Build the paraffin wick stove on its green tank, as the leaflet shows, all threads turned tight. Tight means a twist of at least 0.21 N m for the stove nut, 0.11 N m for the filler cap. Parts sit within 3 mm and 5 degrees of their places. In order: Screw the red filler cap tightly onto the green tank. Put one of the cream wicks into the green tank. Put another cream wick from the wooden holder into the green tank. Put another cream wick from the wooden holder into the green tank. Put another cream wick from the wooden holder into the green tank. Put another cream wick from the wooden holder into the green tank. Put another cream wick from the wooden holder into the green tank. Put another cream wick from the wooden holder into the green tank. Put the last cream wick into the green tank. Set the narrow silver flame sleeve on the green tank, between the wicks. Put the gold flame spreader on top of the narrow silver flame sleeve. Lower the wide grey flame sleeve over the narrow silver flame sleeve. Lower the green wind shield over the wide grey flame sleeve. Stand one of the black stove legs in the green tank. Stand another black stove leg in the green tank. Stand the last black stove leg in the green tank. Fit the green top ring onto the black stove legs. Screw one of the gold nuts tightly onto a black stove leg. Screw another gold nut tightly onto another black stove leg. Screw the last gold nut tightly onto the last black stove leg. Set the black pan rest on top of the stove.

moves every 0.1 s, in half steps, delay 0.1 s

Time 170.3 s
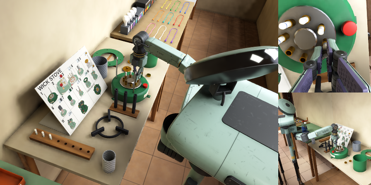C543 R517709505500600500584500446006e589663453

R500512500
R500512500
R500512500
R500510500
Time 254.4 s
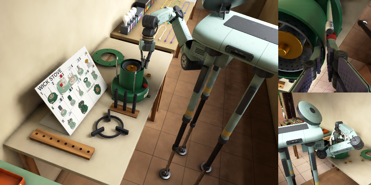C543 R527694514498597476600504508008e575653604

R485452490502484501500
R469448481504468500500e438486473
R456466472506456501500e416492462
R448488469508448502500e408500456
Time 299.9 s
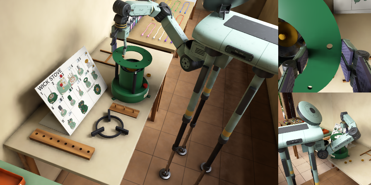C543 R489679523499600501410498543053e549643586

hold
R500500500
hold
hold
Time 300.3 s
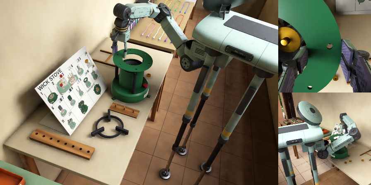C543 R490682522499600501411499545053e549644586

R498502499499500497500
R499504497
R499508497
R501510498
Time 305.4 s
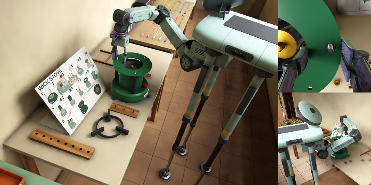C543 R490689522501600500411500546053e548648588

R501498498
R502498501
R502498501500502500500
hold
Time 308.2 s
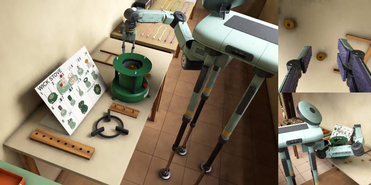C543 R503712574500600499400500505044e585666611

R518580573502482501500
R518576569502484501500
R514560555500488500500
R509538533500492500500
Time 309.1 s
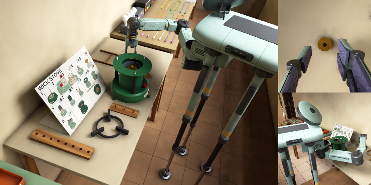C543 R507729590499600500400499492044e594677613

R499510502
R499522502
R499538502
R499548502
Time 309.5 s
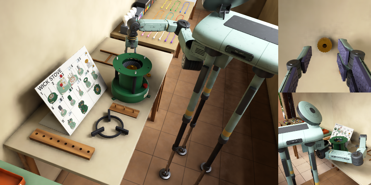C543 R507732590499600500400499492044e594678613

R499540502
R500526500
hold
hold
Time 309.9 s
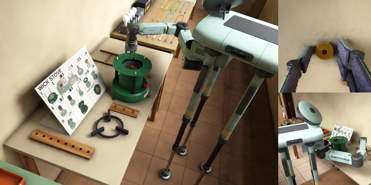C543 R507739591499600500400499492044e594682614

hold
R500500500500500500460
R500500500500500500460
R500500500500500500460
R500500500500500500461
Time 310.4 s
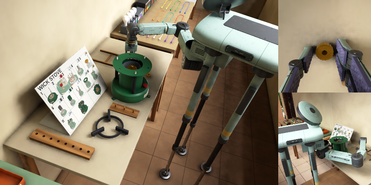C543 R507739591499600500400499492036e594682614

hold
hold
hold
hold
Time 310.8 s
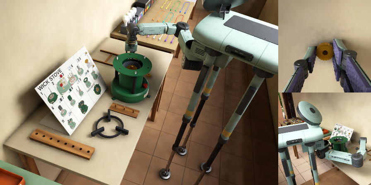C543 R507739591499600500400499492027e594682614

hold
hold
R501484498500498500500
R502464492500492500500
R505436476500476500500
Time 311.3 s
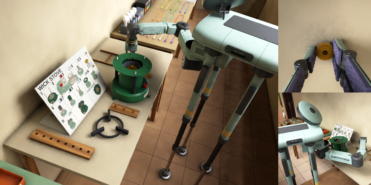C543 R507736590499600500400499490027e594681614

R511420459501460498500
R513414444501448498500
R516418439500442500500
R517418437500438500500e492442489
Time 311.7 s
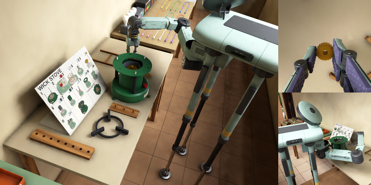C543 R509722581499600500407500463027e593675613

R517418437500438500500e491436487
R515418436501438498500e482448487
R515422436498438499500e483452485
R515420436498438499500e485440480
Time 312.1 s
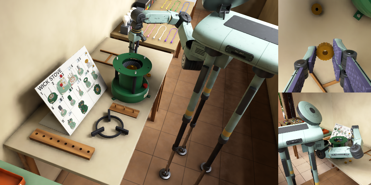C543 R512705568499600501432500427027e591664611

R515418436500440500500e478448481
R515418436501440498500e466466484
R516424439499440497500e460478486
R515434436499438497500
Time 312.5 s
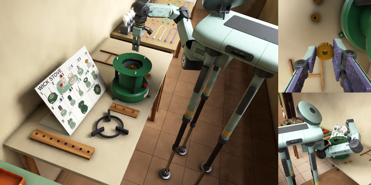C543 R516688555499600501469500405027e587654607

R514448438500440500500
R514464438500440500500
R517476437500438500500
R514484438500440500500e450500485
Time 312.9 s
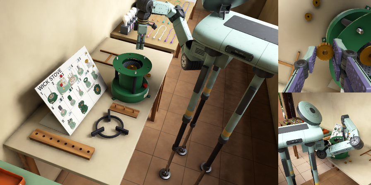C543 R519678542499600500512501401027e577651604

R514486438501440498500
R514492438501440498500
R514502442498444499500
R512514457498458499500
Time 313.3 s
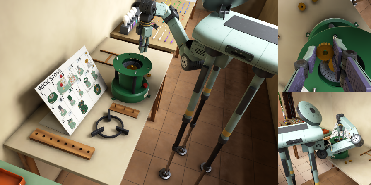C543 R522676528499600501557501418027e563653600

R507520470498472499500
R502516486500486500500
hold
hold
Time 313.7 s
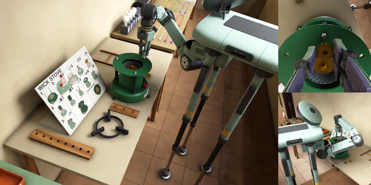C543 R523679524499600500567501426027e559655599

hold
R506500505
R512500512
R516500517e523504513
R516502517
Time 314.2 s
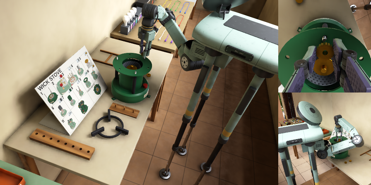C543 R525679526499600500567501426027e560656599

R510506511
R506508507
R501506503
hold
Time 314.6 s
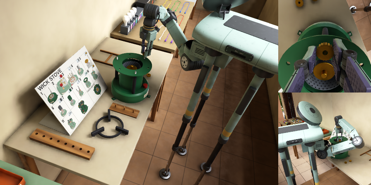C543 R527680528499600500567501426027e563657601

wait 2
R498502499
R498504499
R498506499e508494502
R500508500e516488503
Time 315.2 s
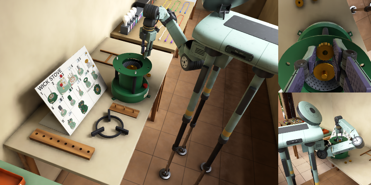C543 R526681528499600500567501426027e563657601

R502508501e519486502
R500510500e519488502
R500508500e513492502
R500508500e505500503
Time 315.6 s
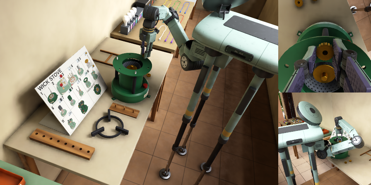C543 R526683528499600500567501426027e566655602

R500508500e501504503
R500510500e499506502
Re499504502
hold
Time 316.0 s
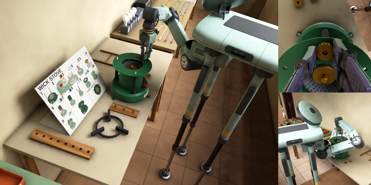C543 R527684528499600500567501426027e567655602

hold
R500504500500546500500
R500504500500592500500e553440492
R500504500500616500500
R500504500500620500500e544450488
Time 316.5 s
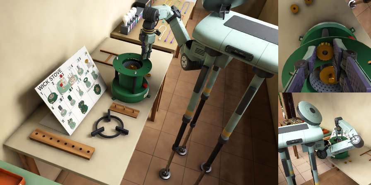C543 R527684528500600500543501410027e571650602

R500504500500618500500e516480494
R500504500500622500500e501498498
R500504500500620500500e496504500
R500504500500620500500e495506502
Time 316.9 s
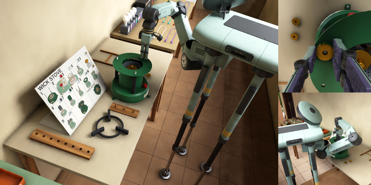C543 R527684528500600501461501408027e577643600

R500504500501622498500e500498500
R501504498501618498500e500500500
R501504498500618500500e497504501
R499504497500618500500e495506502
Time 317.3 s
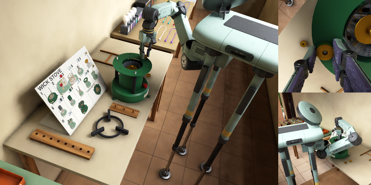C543 R527684528501600500405501468027e577643600

R499504497501620498500e503496499
R498504499501622498500e505494498
R498504499500622500500e502502501
R498504499500620500500e496508505
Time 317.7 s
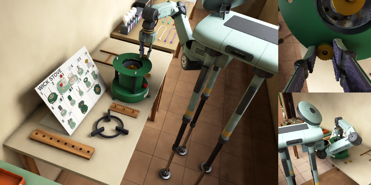C543 R527684528501600500412501548027e577643600

R498504499500620500500e499502502
R498504499500622500500e504498500
R498504499500620500500e502502501
R498504499500622500500e497506501
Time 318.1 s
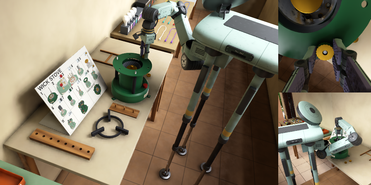C543 R527684528501600499476501597027e577643600

R498504499500620500500e496506503
R498504499500622500500e502500501
R498504499500620500500e502500501
R498504499501620498500e497502501
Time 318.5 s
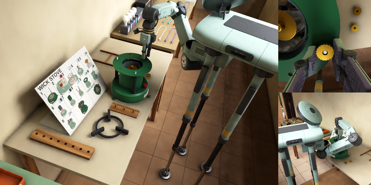C543 R527684528500600499557501582027e577644600

R498504499501620498500e501496498
R498504499500614500500e509488495
R498504499500592500500
R498504499500564500500e520476490
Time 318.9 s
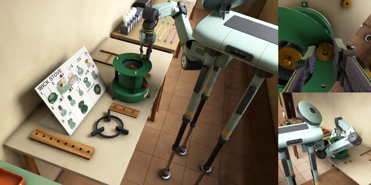C543 R527685528500600499599501514027e578642600

R498504499500534500500
hold
hold
R500500500
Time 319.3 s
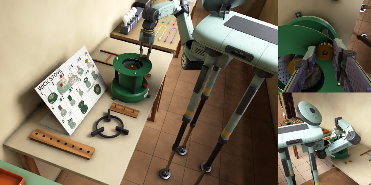C543 R527685528499600500599500485027e581639599

hold
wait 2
R500500500500500500510
R500500500500500500509
hold
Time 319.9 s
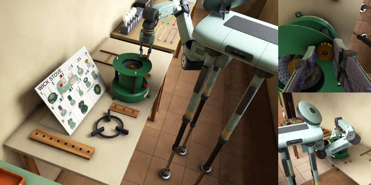C543 R527685528499600500599501485030e581639599

hold
R500500500500496500500
R500502500500464500500
R498502499501420498500
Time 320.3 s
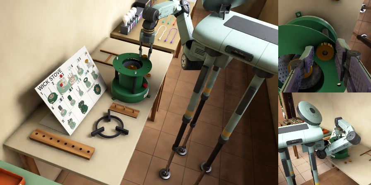C543 R527685528499600500599501488036e581639599

R498502499501390498500e433572519
R500502500500382500500
R500502500500380500500e456550508
R500500500500380500500e486514502
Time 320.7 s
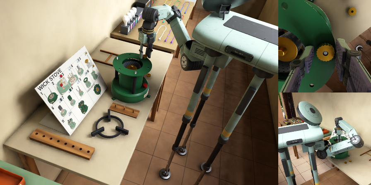C543 R526685528500600499580500559036e570652602

R500498500500384500500e501496498
R502498501500384500500e500498500
R502500501500382500500e502498501
R500500500500380500500e504494500
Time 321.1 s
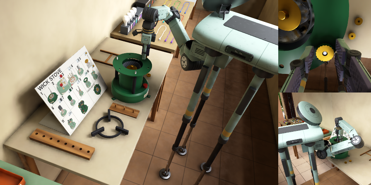C543 R527685528501600500511500599036e569653602

R500500500500380500500e500500500
R500500500499384502500e497506501
R500500500499384502500e502500501
R500500500500384500500e501502503
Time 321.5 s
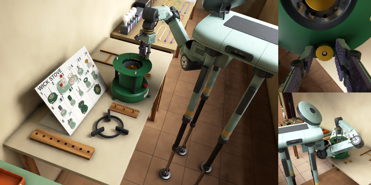C543 R527685528500600500433500575036e568654602

R500500500500382500500e497504501
R500500500500380500500e500502500
R500500500500382500500e503496499
R500500500500382500500e500500500
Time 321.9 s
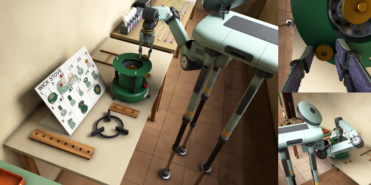C543 R527685528500600500400500501036e568654602

R500500500500382500500e500498500
R500500500500380500500e504494500
R500500500500382500500e507490499
R500500500498382499500e499504502
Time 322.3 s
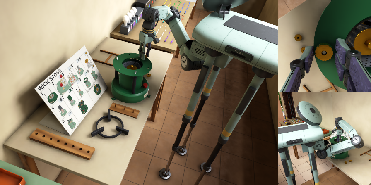C543 R527685528500600500433500426036e569653602

R500500500498384499500e497504501
R500500500500380500500e500500500
R500500500499382502500e498502499
R500500500499384502500e496506500
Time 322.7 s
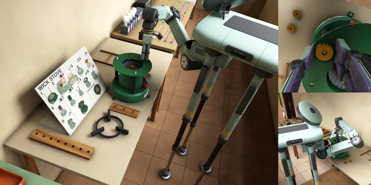C543 R527685528501600500508500400036e569653602

R500500500500404500500e486516502
R500500500500432500464
R498500499500462500500
R500500500500484500500
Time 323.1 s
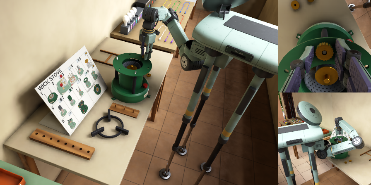C543 R527685528500600499563499423034e566656602

hold
hold
hold
R500500500500504500500
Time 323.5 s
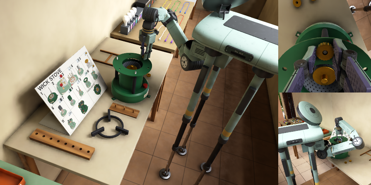C543 R526685528500600500566499425027e565658602

R500500500500538500500e525470499
R500500500500584500500
R503500499500614500500
R501500498501618498500
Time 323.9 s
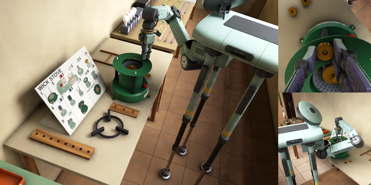C543 R526685528500600499523499403027e573649602

R501500498501618498500e532460489
R501500498501620498500e509488495
R501500498500620500500e503498499
R501500498500618500500e504494497
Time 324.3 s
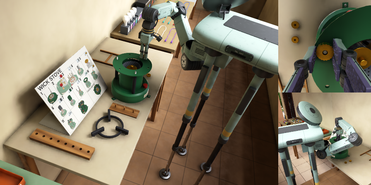C543 R527685528501600500453500412027e577644600

R501500498500620500500e501498498
R499500497500618500500e494504499
R499500497501622498500e494502499
R499500497501618498500e498498499
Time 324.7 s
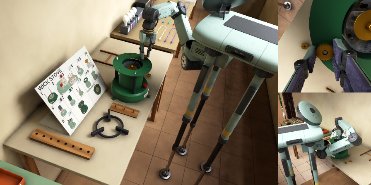C543 R527685528500600500403500476027e578644600

R499500497500618500500e499498497
R499500497500620500500e496502500
R497500496500620500500e493506501
R496500498500618500500e493506501
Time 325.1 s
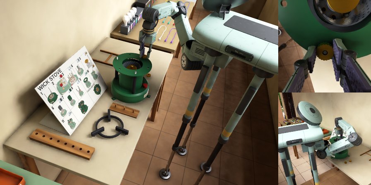C543 R527685528500600500418500557027e578643600

R496500498500620500500e501498498
R496500498500620500500e503496499
R498500499500618500500e497502501
R498500499500620500500e495506502
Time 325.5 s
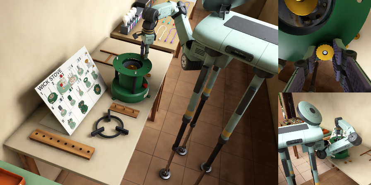C543 R527685528501600500486500599027e578643600

R497500501500620500500e493508501
R497500501500618500500e501498498
R497500501500618500500e504494497
R497500501503620499500e501496498
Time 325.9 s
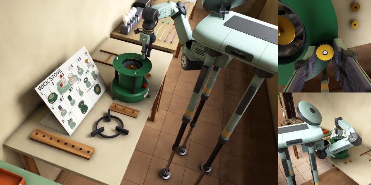C543 R527685528500600499565500576027e577644600

R499500502503618499500e496500498
R499500502501620498500e517478493
R499500502500610500500e520476492
R500500500503596499500e521472488
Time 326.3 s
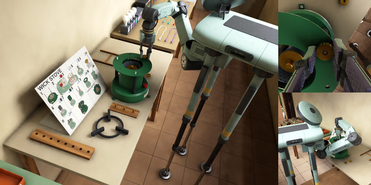C543 R527685528500600499600500503027e578642600

R500500500501560498500
hold
R500500500500506500500
hold
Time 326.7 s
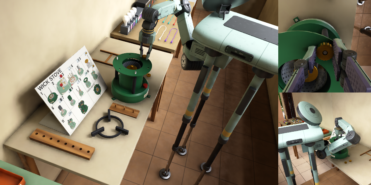C543 R526685528500600500595500468027e582638598

hold
R500500500500500500510
R500500500500500500509
hold
